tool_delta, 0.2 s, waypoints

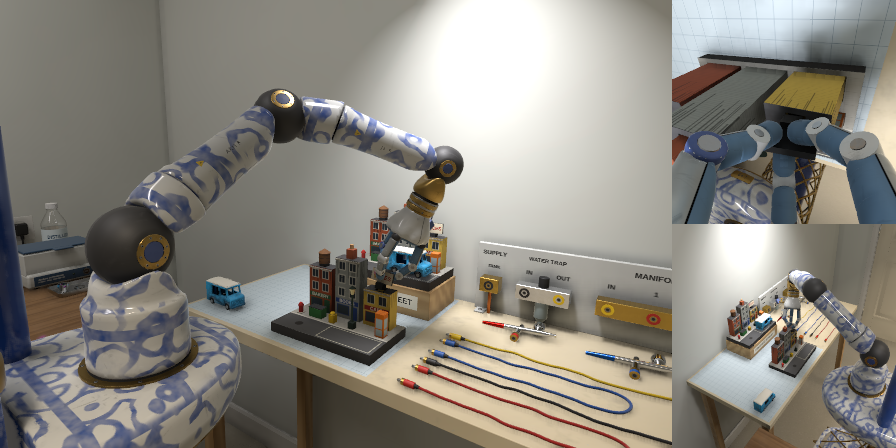R 106 268 846, -41 90 13, 33 27 -90, 8, tips 0 -10 146, 10 6 146, -12 7 147. Base. Camera 1206, 0 19 98, 100 -1 0

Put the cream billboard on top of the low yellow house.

R501500500498505499492t500502499i498500499m504496498 B500500500
